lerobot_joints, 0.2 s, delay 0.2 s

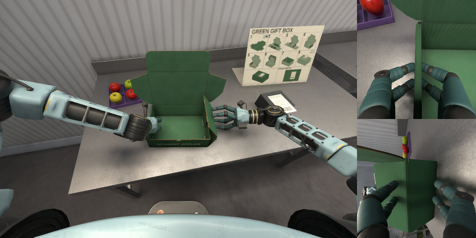R joints 35 59 -57 86 -33 56 -104, 484 -167 70, 15 95 -28, 0 -28 -96, 69, tips 19 -43 131, 19 43 131, -19 42 131, -19 -48 130. L joints 101 35 -130 123 -143 63 21, 474 126 38, 59 1 -81, 2 -100 0, 3, tips 18 11 126, 19 -8 125, -19 -9 125, -19 11 126. Torso joints 671. Base. Head 0 54. Camera 125 -2 562, 59 0 -81, 0 -100 0
{"right_j1.pos": 34.9, "right_j2.pos": 59.1, "right_j3.pos": -56.6, "right_j4.pos": 85.5, "right_j5.pos": -32.6, "right_j6.pos": 55.9, "right_j7.pos": -103.6, "right_grip.pos": 62, "right_thumb_x.pos": 18.8, "right_thumb_y.pos": -42.8, "right_thumb_z.pos": 131.1, "right_index_x.pos": 18.6, "right_index_y.pos": 42.7, "right_index_z.pos": 131.1, "right_middle_x.pos": -18.6, "right_middle_y.pos": 42.2, "right_middle_z.pos": 131.2, "right_ring_x.pos": -18.6, "right_ring_y.pos": -47.8, "right_ring_z.pos": 130.3, "left_j1.pos": 101.3, "left_j2.pos": 35.0, "left_j3.pos": -130.4, "left_j4.pos": 122.9, "left_j5.pos": -142.7, "left_j6.pos": 63.0, "left_j7.pos": 20.6, "left_grip.pos": 3, "left_thumb_x.pos": 18.1, "left_thumb_y.pos": 11.3, "left_thumb_z.pos": 125.8, "left_index_x.pos": 18.6, "left_index_y.pos": -8.1, "left_index_z.pos": 125.1, "left_middle_x.pos": -18.6, "left_middle_y.pos": -8.5, "left_middle_z.pos": 125.1, "left_ring_x.pos": -18.6, "left_ring_y.pos": 10.7, "left_ring_z.pos": 126.1, "t1.pos": 671.2, "forward.pos": 0.0, "left.pos": 0.0, "turn_left.pos": 0.0, "pan.pos": 0.1, "tilt.pos": 54.1}

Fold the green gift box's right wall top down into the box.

{"right_j1.pos": 59.0, "right_j2.pos": 64.2, "right_j3.pos": -76.9, "right_j4.pos": 115.2, "right_j5.pos": -91.6, "right_j6.pos": 36.8, "right_j7.pos": -41.5, "right_grip.pos": 65, "right_thumb_x.pos": 18.8, "right_thumb_y.pos": -43.6, "right_thumb_z.pos": 131.1, "right_index_x.pos": 18.6, "right_index_y.pos": 44.0, "right_index_z.pos": 131.0, "right_middle_x.pos": -18.6, "right_middle_y.pos": 44.6, "right_middle_z.pos": 131.2, "right_ring_x.pos": -18.6, "right_ring_y.pos": -48.4, "right_ring_z.pos": 131.1, "left_j1.pos": 100.7, "left_j2.pos": 34.8, "left_j3.pos": -130.8, "left_j4.pos": 122.4, "left_j5.pos": -143.2, "left_j6.pos": 62.7, "left_j7.pos": 20.7, "left_grip.pos": 0, "left_thumb_x.pos": 19.1, "left_thumb_y.pos": 0.3, "left_thumb_z.pos": 120.8, "left_index_x.pos": 18.6, "left_index_y.pos": 10.0, "left_index_z.pos": 115.0, "left_middle_x.pos": -18.6, "left_middle_y.pos": 9.4, "left_middle_z.pos": 115.9, "left_ring_x.pos": -18.6, "left_ring_y.pos": -12.3, "left_ring_z.pos": 113.1, "t1.pos": 670.7, "forward.pos": 0.0, "left.pos": -0.1, "turn_left.pos": 0.0, "pan.pos": 0.2, "tilt.pos": 54.1}
